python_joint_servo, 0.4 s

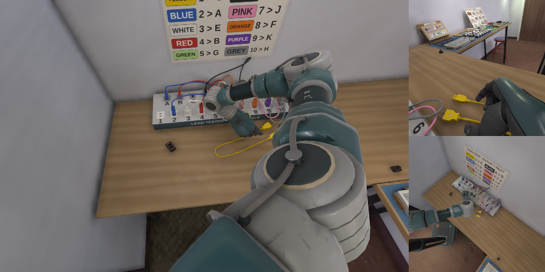R joints 52 68 -93 81 75 -105 -127, 271 -523 59, -22 -65 -73, -95 32 0, 31, tips 15 15 124, 15 79 125, 6 43 74, -10 40 66, -22 39 59. Torso joints 790. Base. Head -45 57. Camera 102 -55 698, 38 -38 -84, -71 -71 0
arm.servo_j([0.915, 1.182, -1.628, 1.420, 1.308, -1.826, -2.214])
arm.gripper.move(0.031)
arm.move_thumb(0.015, 0.015, 0.124)
arm.move_index(0.015, 0.079, 0.125)
arm.move_middle(0.006, 0.043, 0.074)
arm.move_ring(-0.010, 0.040, 0.066)
arm.move_little(-0.022, 0.039, 0.059)
torso.move(0.790)
base.move(0.000, 0.000, 0.000)
head.move(-0.783, 1.001)

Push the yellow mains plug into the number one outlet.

arm.servo_j([0.911, 1.166, -1.646, 1.410, 1.244, -1.815, -2.246])
arm.move_thumb(0.016, 0.015, 0.124)
arm.move_index(0.015, 0.078, 0.126)
